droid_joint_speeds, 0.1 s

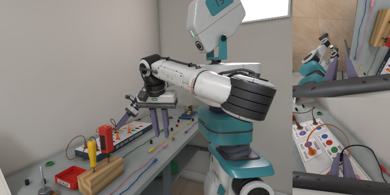R joints 89 72 -109 103 60 -29 34, 591 -345 924, 68 19 -70, 27 -96 0, 11. L joints 100 65 -81 119 117 -93 127, 346 214 1069, -11 -27 -96, 93 -37 0, 24. Torso joints 391. Base. Camera 403 911 1324, -1 -99 -17, -100 2 -6

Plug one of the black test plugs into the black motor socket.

[0.00, 0.00, 0.00, 0.00, 0.00, 0.00, 0.00, 1.00, 0.00, 0.00, 0.00, 0.00, 0.00, 0.00, 0.00, 0.81, 0.000, 0.000, 0.000, 0.00]
